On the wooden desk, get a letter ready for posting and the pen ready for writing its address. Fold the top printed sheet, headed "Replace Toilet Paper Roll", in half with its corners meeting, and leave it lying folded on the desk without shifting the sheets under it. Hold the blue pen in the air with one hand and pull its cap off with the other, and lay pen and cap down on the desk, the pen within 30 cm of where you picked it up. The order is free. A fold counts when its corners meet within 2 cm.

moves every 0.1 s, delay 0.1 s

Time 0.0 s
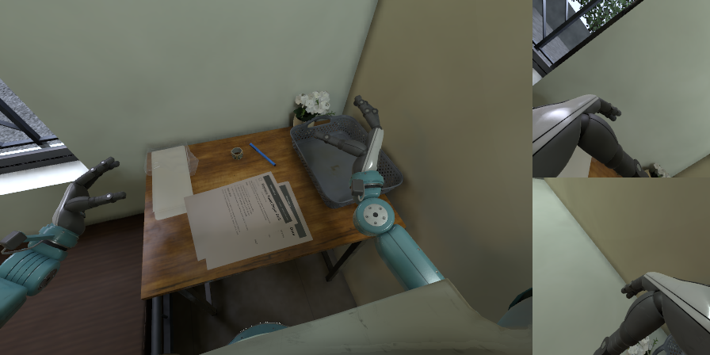C553 R542586354439490578576463554096t515488623i521606624m504606625e586609242 L417607329583487555554493416096t515512623i521394624m504394625e388589216

hold
Rm500498500
Ri498500500m500481499
Ri496500500m500456485
Ri495500500m501444462
Rm502457456
Ri498500500m502480467
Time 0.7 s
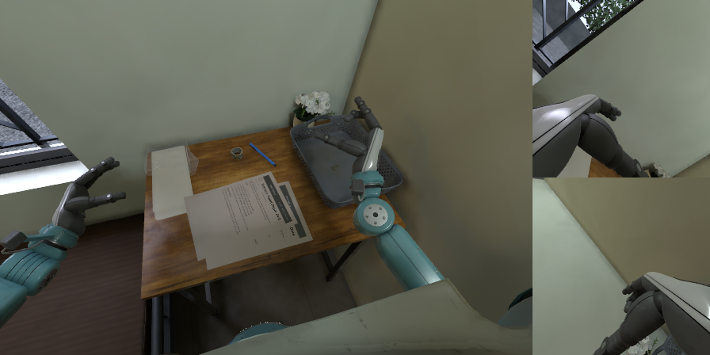C553 R542586354439490578576463554076t515488623i517605624m505554601e586609242 L417607329583487555554493416096t515512623i521394624m504394625e388589216

Rm501495486
Rm501498493
Ri499499500m500500495
R496510495502499498500t500506501i499494501 L503503500498501505500t500494501i500506501m500506500
R491527486504497494500t500511501i500489501 L508508499495502512500t500489501i500511501m500512500
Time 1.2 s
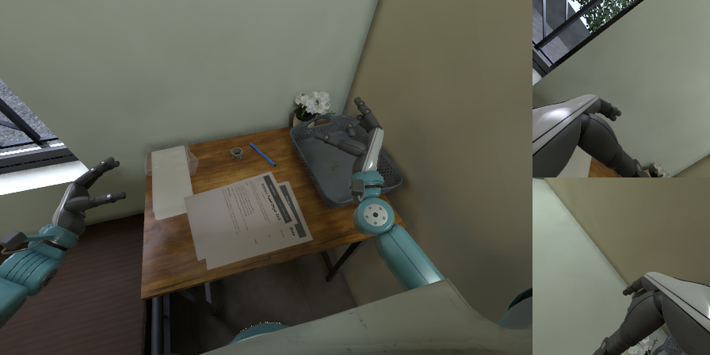C553 R542586354439490578576463554071t515488623i516605624m506543576e586609242 L417607329583487555554493416096t515512623i521394624m504394625e388589216

R487538478506495491500t500512501i500486501 L511512499492502516500t500489501i500512501m500512500
R485540474507494490500t500513500i500487500 L512513499491502518500t500487500i500512500m500512500
R485539474508494489500t500512500i500487500 L512513499491502518500t500488500i500511500m500512500
R486539473508494489500t500513500i500488500 L512513499492502518500t500492500i500505500m500507500
R488539472508493489500t500514500i500487500 L512513499492503518500t500485500i500509500m500506500
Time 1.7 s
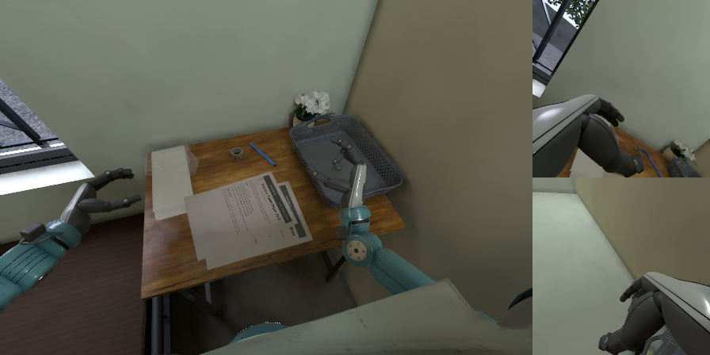C553 R535606342431492572563445555042t515506624i515584625m506544574e594605242 L423615328584520551553496415065t515494624i521413626m504413625e384584216

R490538470508493489500t500512500i500488500 L513513500491503518500t500498500i500502500m500502500
R492534470508493487500t500510500i500495500 L513513500491502518500t500494500i500504500m500503500
R493531470509493486500t500508500i500495500 L514513500491502518500t502476495i500516497m500511498
R494528470510492486500t500503499i500494499 L514512499491503518500t500501500i500501500m500502500
R495527471510492486500t502519495i503476493m500500497 L513513499491503518500
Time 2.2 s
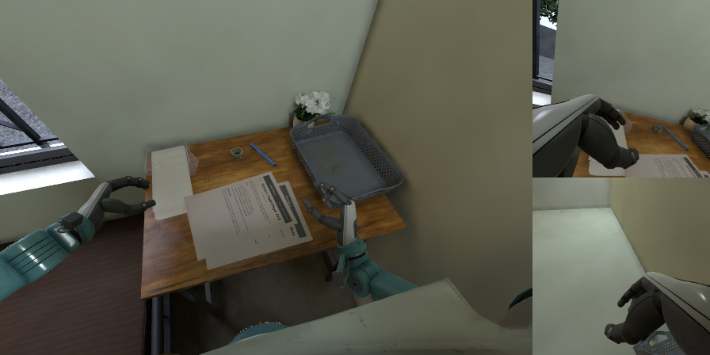C553 R530624326421498562542425551020t515522624i515572625m506543574e596604244 L429623328574553542549499413037t516476623i521426625m504421625e379577222

R496526470509492486500t500501500i500499500m500500501 L513514499492503518500
R497525469509492486500t501514497i501489497m500500499 L515514500492502518500
R497524468510492486500t499493502i498512503m500500502 L516513500491502518500
R498523468510492486500 L515513500491502518500
R499521467510492486500t499491502m500500501 L514514500491503518500e509501527
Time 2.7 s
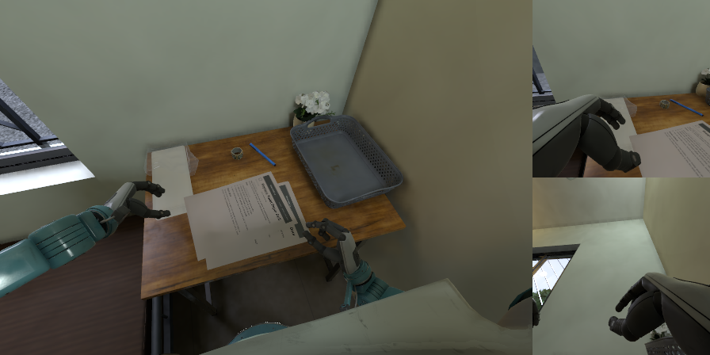C553 R528637309414508551515409540007t516531623i516563624m506543574e597604245 L436631327554579529546501411054t515488625i521419626m504418625e380574233

R500520466510492486500 L514515500492503518500e512502528
R501519466510492487500 L515514501492502518500
R501517465509492487500 L515515500491502518500
R502515466509493487500 L515515500491502518500
R503512469508493488500 L515515500492503518500
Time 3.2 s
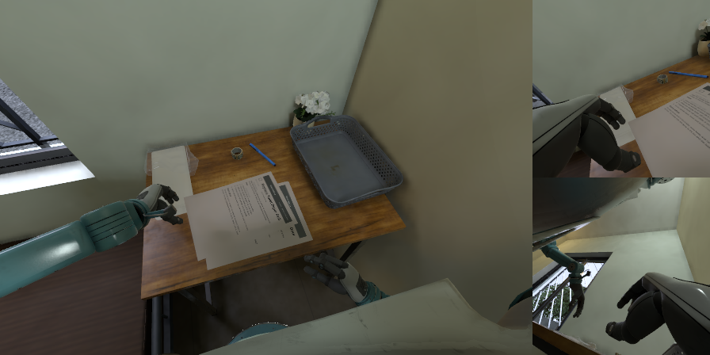C553 R528648291412521541488404524017t515524624i515569625m506543574e599602244 L442640326527595513541501409054t515488625i521419626m504418625e387576246

R503509474507494489500 L515515500492503518500
R503507478506495491500 L515515500492502517500
R503504486504497495500 L511510501494501513500
L505505500
R500500498
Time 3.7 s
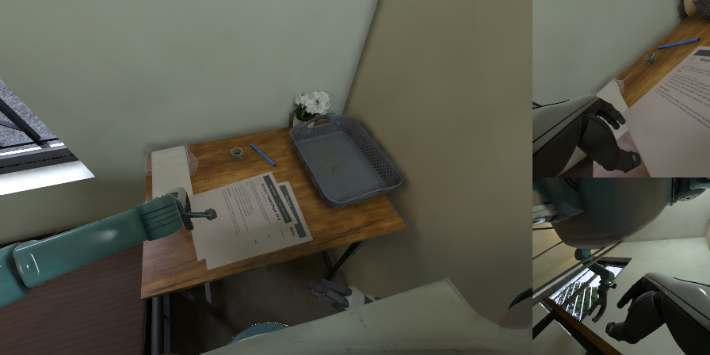C553 R529652280412531537472405512017t515524624i515569625m506543574e604599242 L448646326500600500538500407054t515488625i521419626m504418625e399581259

hold
hold
L504509497
L506518494499501500500e506506500
L507519493e506506500
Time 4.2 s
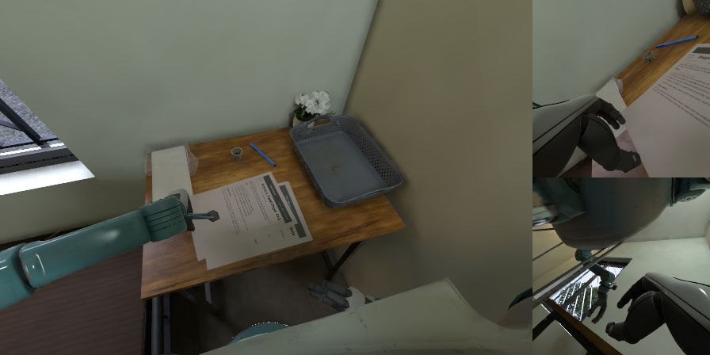C553 R529652280412530537472405512017t515524624i515569625m506543574e604599241 L449649325500600500538500407054t515488625i521419626m504418625e400581259

L505513496
L503508497
hold
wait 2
L500501500
L500502500
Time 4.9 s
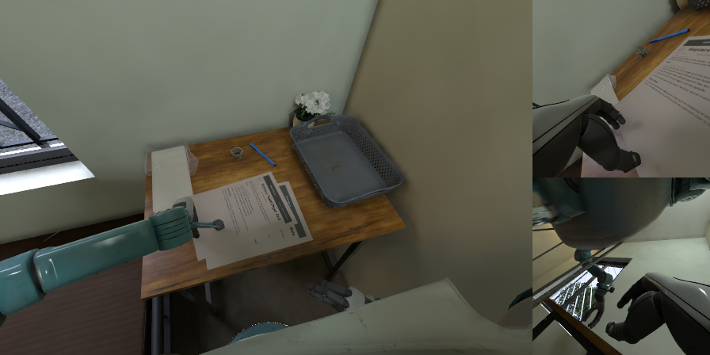C553 R530652280412530537472405512017t515524624i515569625m506543574e604599241 L450654323500600499537499407054t515488625i521419626m504418625e402584259

L500504500
L500505500
L500505500
L500504501
L500504501
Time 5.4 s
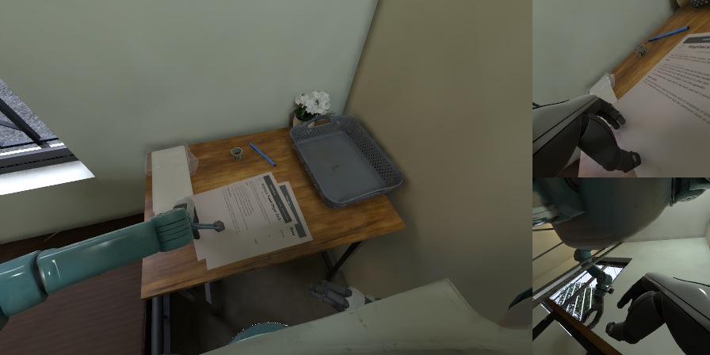C553 R530652280412530537472405512017t515524624i515569625m506543574e604599242 L450656323500600499537499407054t515488625i521419626m504418625e403585259

L500504500
L500504500
L500504500
L500500500
Li500499500
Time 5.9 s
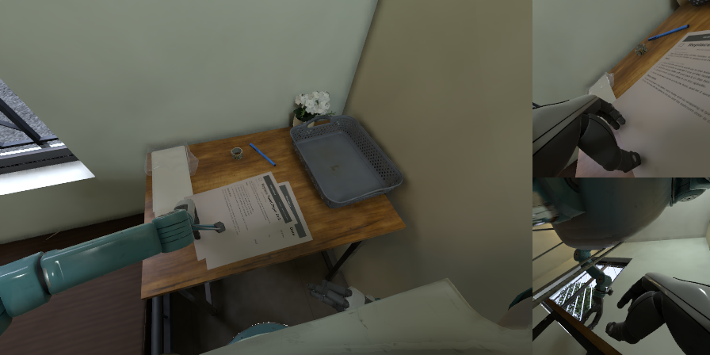C553 R530652280412530537472405512017t515524624i515569625m506543574e604599242 L450657324500600500537500407054t515488625i521419625m504419625e403585259

Li500499500
hold
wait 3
L500501500
hold
L497502499
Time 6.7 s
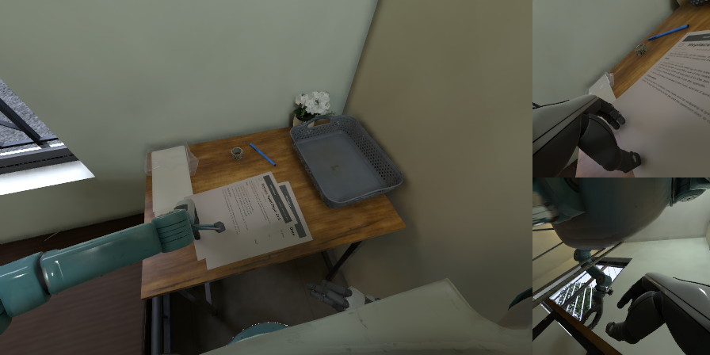C553 R529652280412530537472405512017t515524624i515569625m506543574e604599242 L450657324500600500537500407055t515488625i521418625m504418625e403585259

L493502498
L490502496500500500500
L489502496500501500500
L491502497500507500500
L495502497500513500500
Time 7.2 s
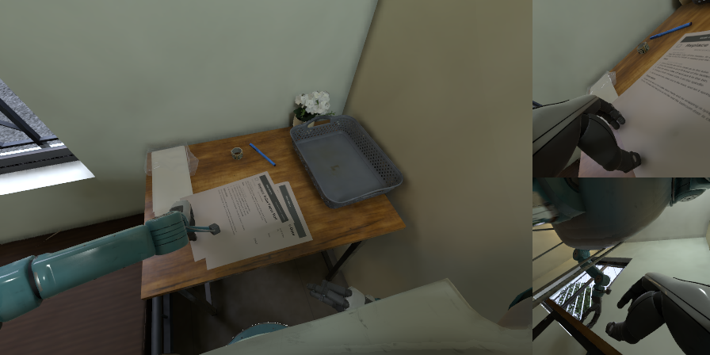C553 R530652280412530537472405512017t515524624i515569625m506543574e604599242 L447657323500600500536500407055t515488625i521418625m504418625e401585257

L496502497500516500500
L497502498499517500500
L497502498499517500500t499500500
L498502498500517500500
L498502497500518500500
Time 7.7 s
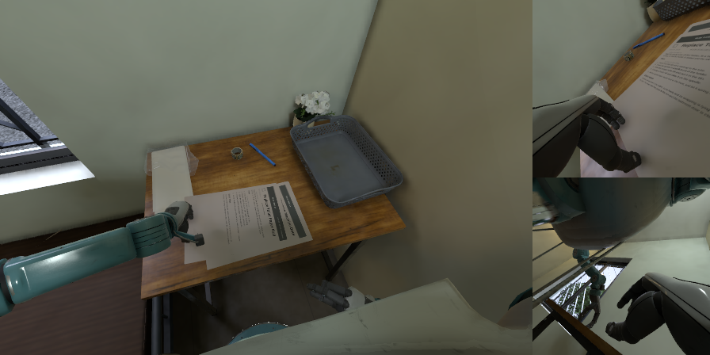C553 R529652280412530537472405512017t515524624i515569625m506543574e604599242 L445657322500600500511500401055t516488625i521418625m504418625e395581255

L498503497500518500500
L497503497500517500500
L497502497500517500500
L497503498500517500500t498501500
L497503498500517500500
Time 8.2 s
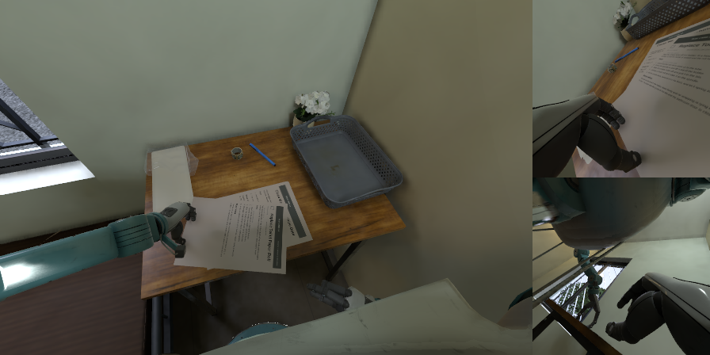C553 R529652280412530537472405512017t515524624i515569625m506543574e604599242 L445657321500600500481500402055t516488624i521418625m504418625e391576254

L496503497500517500500
L496503498500516500500
L497503499500510500500
Lt498502500
hold
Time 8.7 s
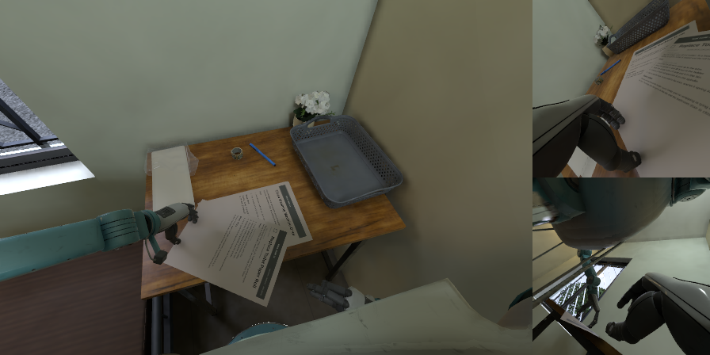C553 R529652280412530537472405512017t515524624i515569625m506543574e604599242 L444657320500600500456500410055t516488624i521418625m504418625e388570257

hold
Lt498502500
L499503498
L499503496m500499501
L499503493t498502500
L499503492
L499504492
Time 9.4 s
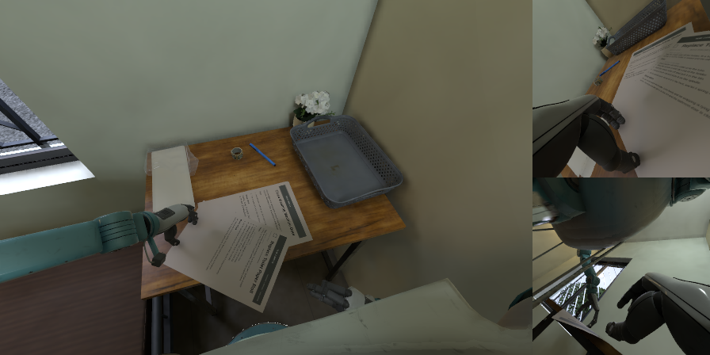C553 R529652280412530537472405512017t515524624i515569625m506543574e604599242 L444657319501600501456501410055t513488624i521418626m504418626e388570256

L499504494499500501500t500502500
L499504496t501502500
Lm500501500
Lt502499500m500502500
Lt502495500i500503500
L499499498t501498501i500500501m500499500
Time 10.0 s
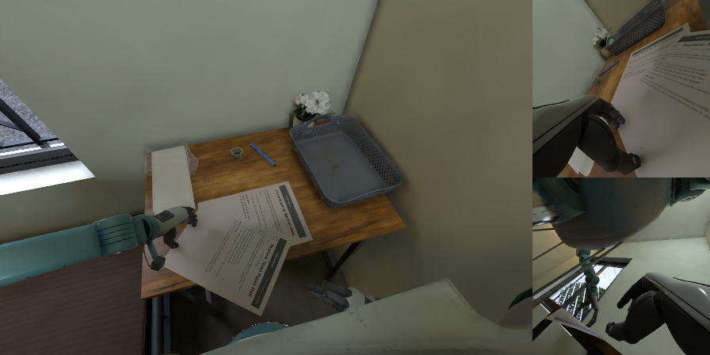C553 R529652280412530537472405512017t515524624i515569625m506543574e604599242 L444657317500600501456501410058t514490624i521418626m504416626e387570254

L499493498t501508501i500491501m500491500
L500482500t500519500i500484501m500483500
L500472500t500520499i500483500m500482500
L500465502500502501500i500487498
L499459506501504502500
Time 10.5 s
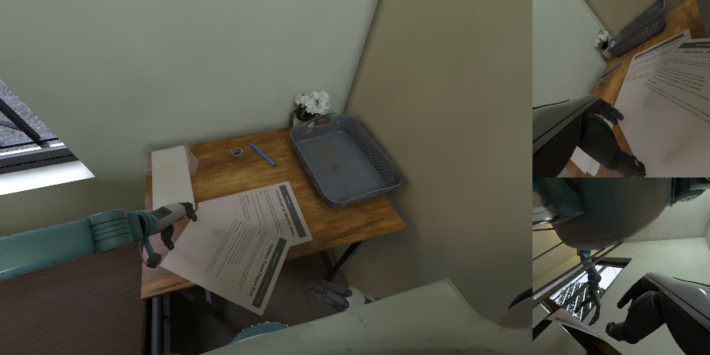C553 R530652280412530537472405512017t515524624i515569625m506543574e604599241 L444651317500600500456500410086t515503625i521404627m504402626e385566254

R496503503 L498459515502506503500e495468511
R489508507 L497463526502508504500
R484512509500501500500 L497469535502508504500
R483513510 L495475539502507504500
R484512509 L495482538502506503500
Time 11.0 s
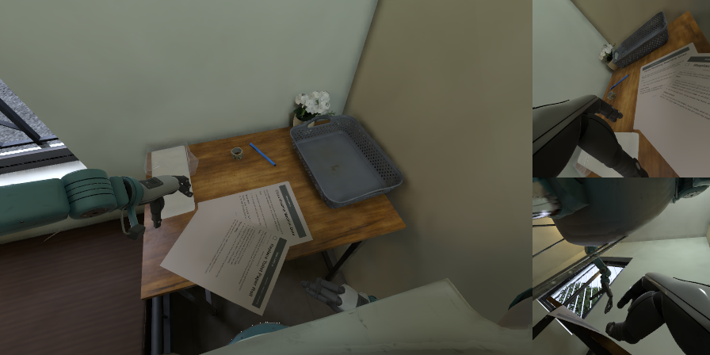C553 R526654282412530537472405512017t515524624i515569625m506543574e600602243 L442631327494600503446500416095t515509624i521401626m504397626e384551260

R485511509500501499500 L495487535502505503500
R487510508 L496491531501504502500
R490508506 L497493525501503501500
R494505504 L498496517501502501500e509495509
R497502502 Le505496505
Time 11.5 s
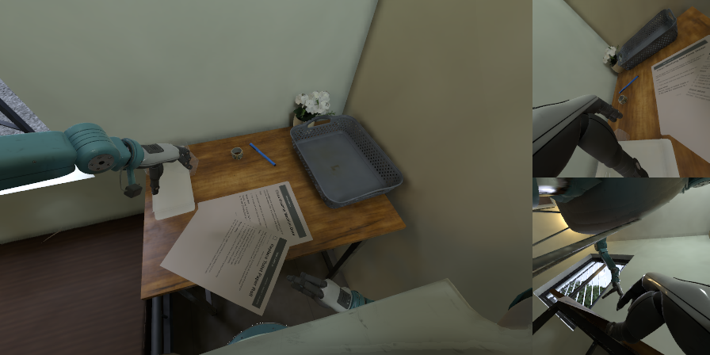C553 R519660286413531539472405512017t515524624i515569625m506543574e591607246 L440624344491599506439499421095t515509624i521401626m504397626e391544270

hold
L500500500
hold
R499501501t500501500i500501500
R492504504499500500500t500505500i500497500m500500499
R484506507t500503500i500498500m500501500
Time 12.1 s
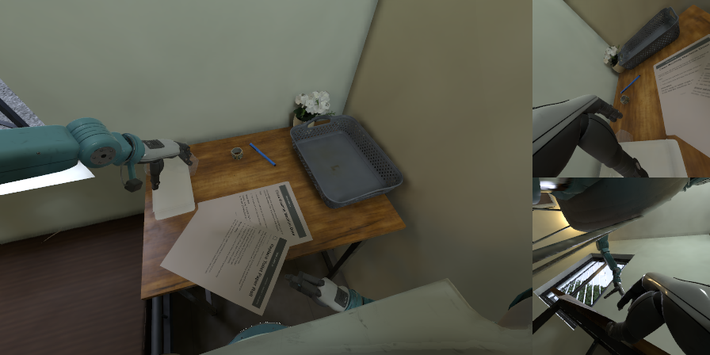C553 R518661287413531539472405512017t515524624i515569625m506543574e590607247 L440624346490599507438499421095t515509624i521401626m504397626e393543271

R481505508i500499500m500500499
R482501508t500504499i500496499m500500498
R485500506t500499500i500501500m500500501
R489499505t500503499i500497499m500500499
R494500502t500503500i500497500m500500497
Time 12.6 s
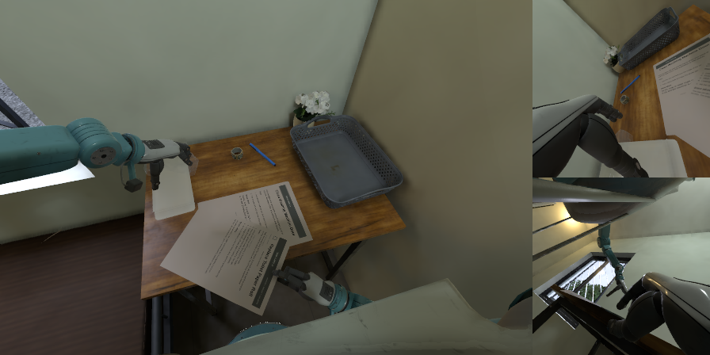C553 R509662291413531538472405513011t515529624i515566625m506544573e583610250 L440624346490599507439499421095t515509624i521401626m504397626e393543271

R498500501m500500497
R500500500t500503500m500500497
Rt500500501i500501501m500500504
Rt500502501i500498501m500500504
Rt500503501
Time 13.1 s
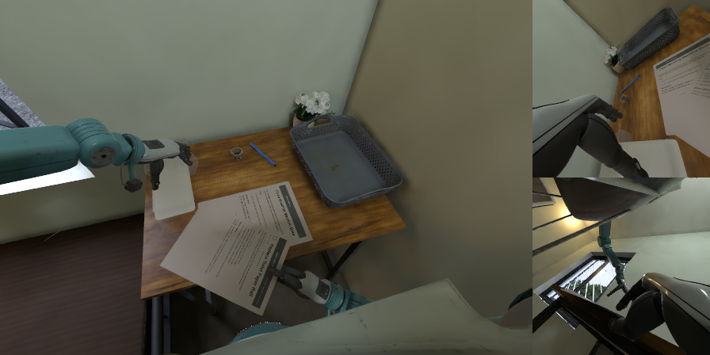C553 R508662291413531538472405513006t515532624i516564625m506544570e583610250 L440624346490599507439499421095t515509624i521401626m504397626e393543271

Rt500505500i500495500
Rt500506500i500494500
Rt500506500i501494500
Rt500505500i501494500
Rt500506500i501494500
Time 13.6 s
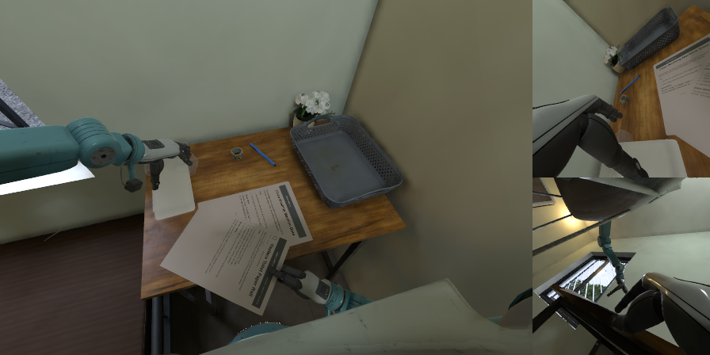C553 R508662291413531538472405513000t515538625i516558626m506544574e583610250 L440624346490599507439499421095t515509624i521401626m504397626e393543271

Rt500506500i501494500
Rt500506500i501493499
hold
Rt500507497i501490497m500500499
Rt500510497i501489497m500500497
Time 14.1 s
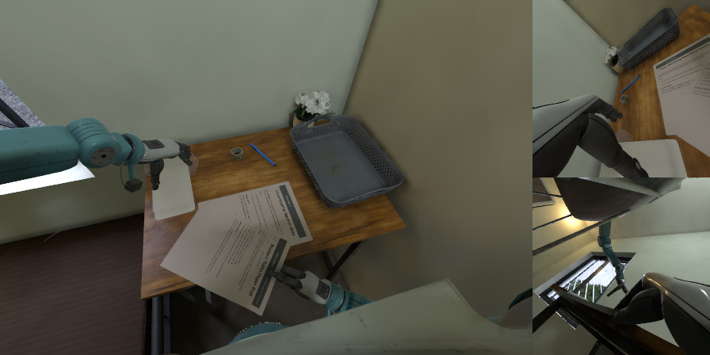C553 R508662291413531538472405513000t515541626i517554626m506544574e583610250 L440624346490599507439499421095t515509624i521401626m504397626e393543271

hold
Rm500500497
Rm500500497
R498496502500501499500m500500497
R494490505499501498500m500500497
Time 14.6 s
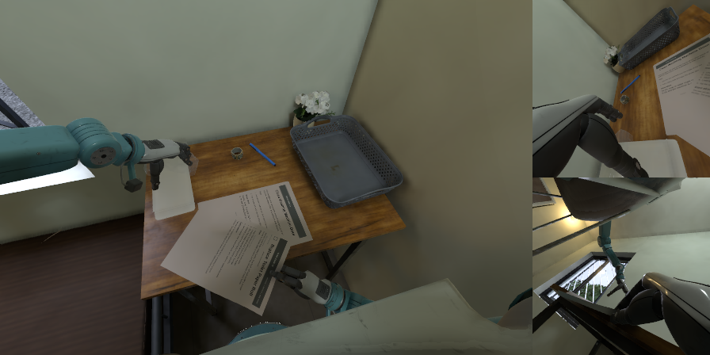C553 R508662291413531538472405513000t515541626i516554626m506544570e583610250 L440624346490599507439499421095t515509624i521401626m504397626e393543271

R490483508498502497500m500500497
R486476511497503495500
R483469514496504494500
R481463516496504493500
R479460517496504493500
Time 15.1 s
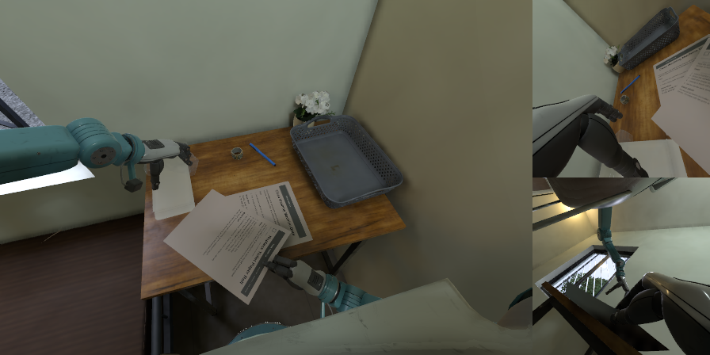C553 R502653296417539540466408518000t515541626i516554626m506544566e591607246 L440624346490599507439499421095t515509624i521401626m504397626e393543271

R479459517496504493500
R479459517495504493500
R479458517495504493500
R479458517496504493500
R480459517496504493500
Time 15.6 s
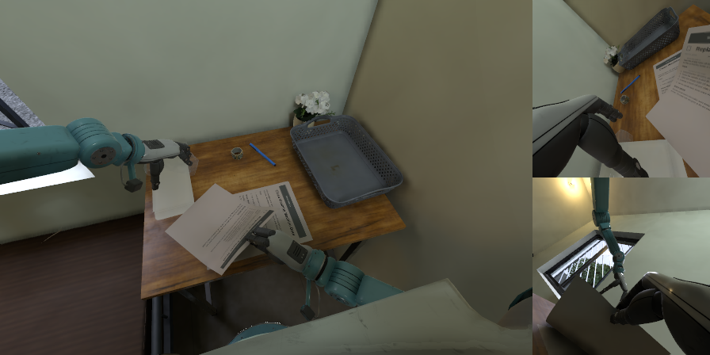C553 R492632305426553542455415528000t515541626i516553626m506544566e596604244 L440624346490599507439499421095t515509624i521401626m504397626e393543271

R480459517496504493500
R480458516496504493500
R481458516496504492500
R482458516496504492500
R487463511496503494500
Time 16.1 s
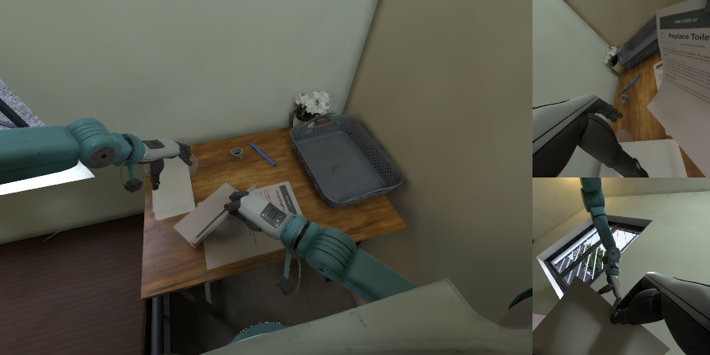C553 R483613312436563543448423537000t515541626i516553626m506544566e586609247 L440624346490599507439499421095t515509624i521401626m504397626e393543271

R494471505497502496500
R499476500498502497500
R501478499499502497500
R500478499499501497500
R500480499498501497500
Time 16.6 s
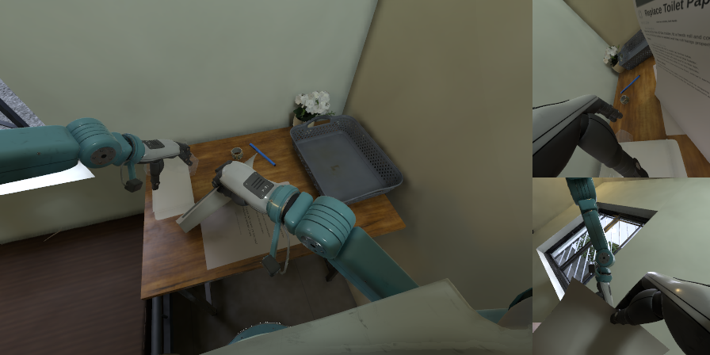C553 R479595316444572542443430543000t515541626i516553626m506544566e574612253 L440624346490599507439499421095t515509624i521401626m504397626e393543271

R500482499
R501487499499501499500e493499510
R501492500e497499509
Re499499505
hold
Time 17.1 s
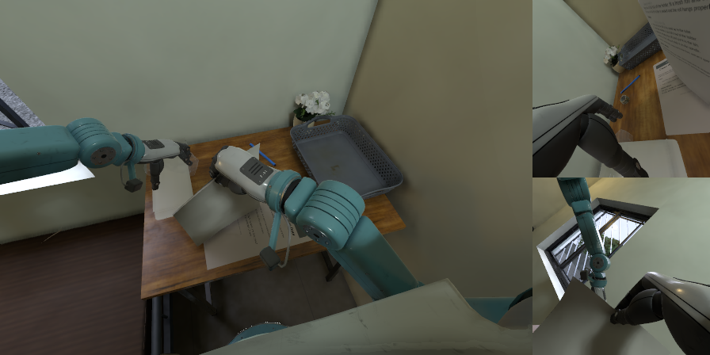C553 R479588316447574541442433546000t515541626i516553626m506544566e570612258 L440624346490599507439499421095t515509624i521401626m504397626e393543271

hold
hold
R500500500
hold
hold
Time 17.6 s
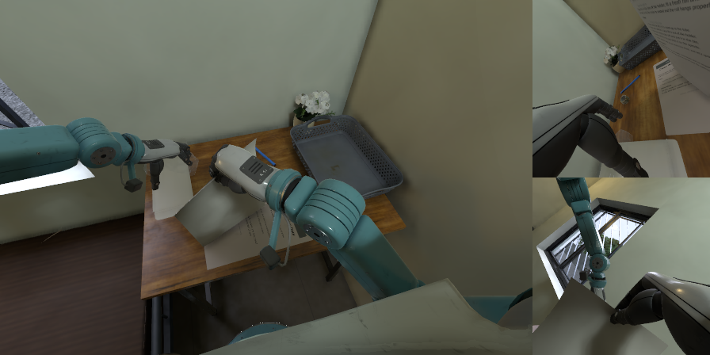C553 R479587316447574541442433546000t515541626i516553626m506544566e570612259 L440624346490599507439499421095t515509624i521401626m504397626e393543271

hold
hold
hold
hold
hold
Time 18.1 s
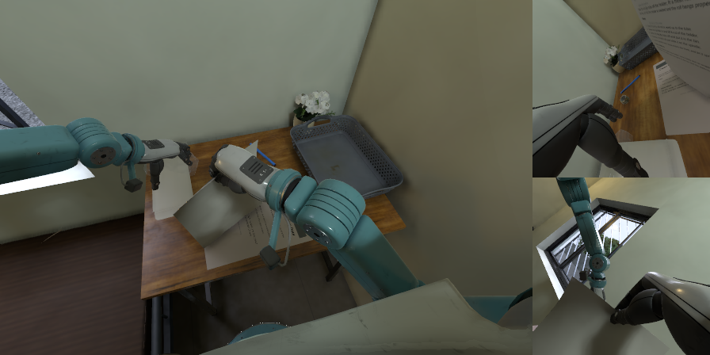C553 R479587316447574541442433546000t515541626i516553626m506544566e570612258 L440624346490599507439499421095t515509624i521401626m504397626e393543271

hold
hold
hold
hold
hold
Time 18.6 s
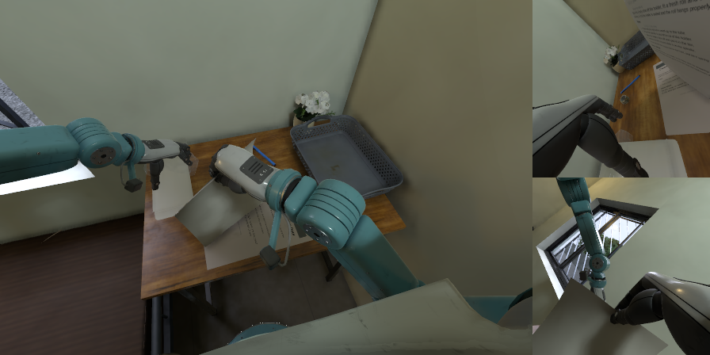C553 R479587316447574541442433546000t515541626i516553626m506544566e570612259 L440624346490599507439499421095t515509624i521401626m504397626e393543271

hold
hold
hold
hold
hold
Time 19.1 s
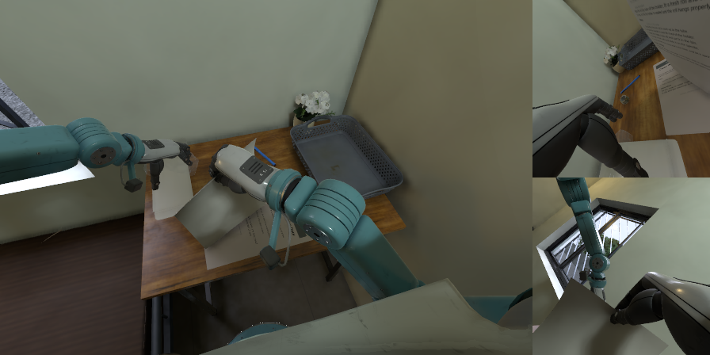C553 R479587316447574541442433546000t515541626i516553626m506544566e570612259 L440624346490599507439499421095t515509624i521401626m504397626e393543271

hold
hold
hold
hold
hold
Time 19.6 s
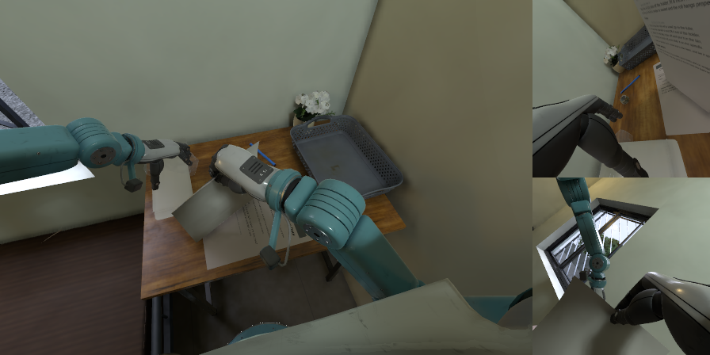C553 R479587316447574541442433546000t515541626i516553626m506544566e570612259 L440624346490599507439499421095t515509624i521401626m504397626e393543271

hold
hold
hold
hold
hold
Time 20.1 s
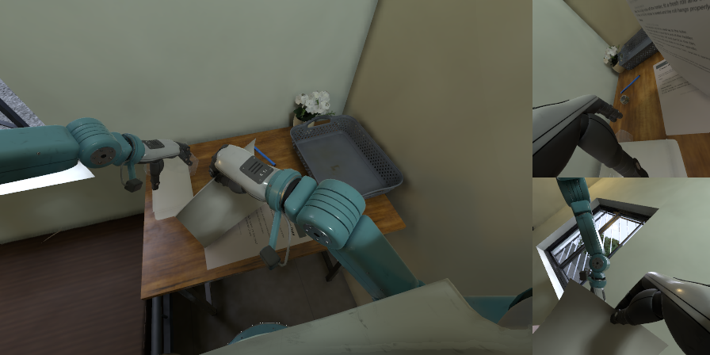C553 R479587316447574541442433546000t515541626i516553626m506544566e570612259 L440624346490599507439499421095t515509624i521401626m504397626e393543271

hold
hold
hold
hold
hold
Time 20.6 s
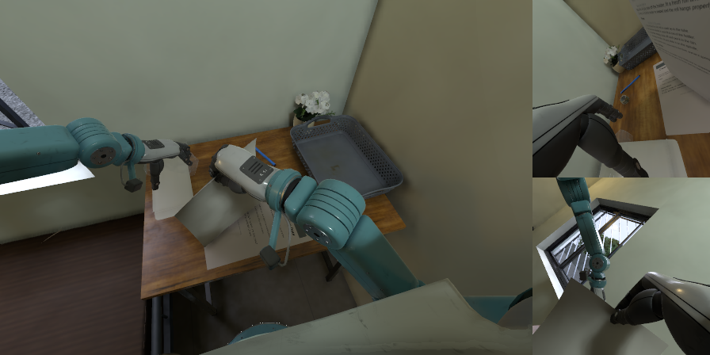C553 R479587316447574541442433546000t515541626i516553626m506544566e570612259 L440624346490599507439499421095t515509624i521401626m504397626e393543271

hold
hold
hold
hold
hold
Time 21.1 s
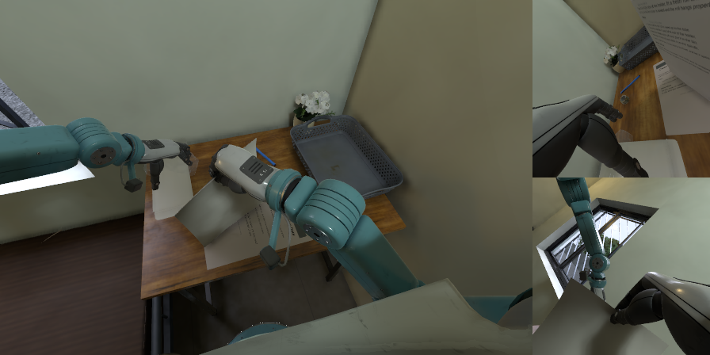C553 R479587316447574541442433546000t515541626i516553626m506544566e570612259 L440624346490599507439499421095t515509624i521401626m504397626e393543271

hold
hold
hold
hold
hold
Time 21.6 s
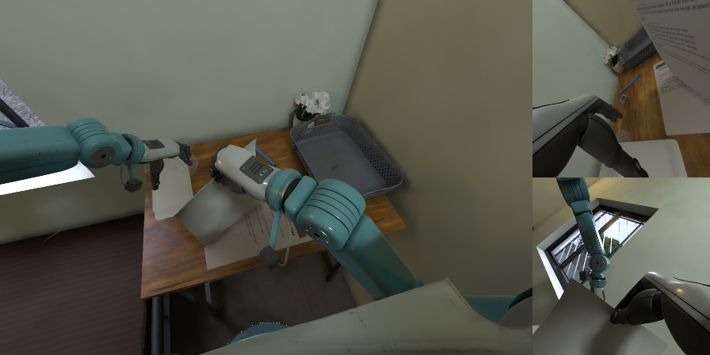C553 R479587316447574541442433546000t515541626i516553626m506544566e570612259 L440624346490599507439499421095t515509624i521401626m504397626e393543271

hold
hold
hold
hold
hold
hold
